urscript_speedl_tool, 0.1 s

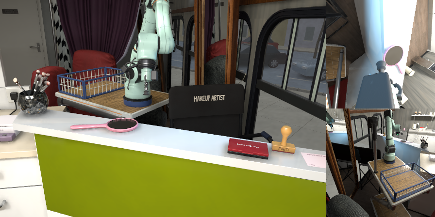R -60 265 911, 0 91 -42, -12 -41 -90, 40. Camera 1439, 1 33 94, 100 -2 0

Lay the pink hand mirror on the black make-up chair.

speedl(in_tool([-0.169, 0.124, 0.077, -0.10, -0.18, -0.22]), a=5)
rq_move(0)
